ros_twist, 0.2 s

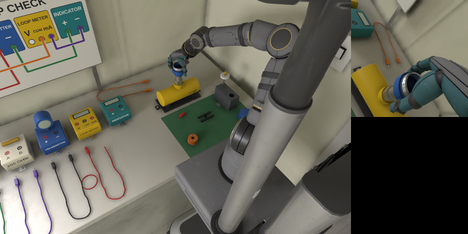R 534 -52 182, -3 -3 -100, 96 28 -3, 66, tips 13 0 105, 17 79 106, 3 79 106. Base. Camera -177 400 882, 54 -34 -77, -52 -85 0

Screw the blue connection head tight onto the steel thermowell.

twist: {linear: {x: -0.004, y: -0.010, z: 0.004}, angular: {x: -0.04, y: 0.01, z: 2.08}}
gripper: {position: 0.066}
thumb: {thumb_x: 0.000, thumb_y: 0.000, thumb_z: 0.000}
index: {index_x: 0.000, index_y: 0.000, index_z: 0.000}
middle: {middle_x: 0.000, middle_y: 0.000, middle_z: 0.000}
cmd_vel: {linear: {x: 0.000, y: 0.000}, angular: {z: 0.00}}
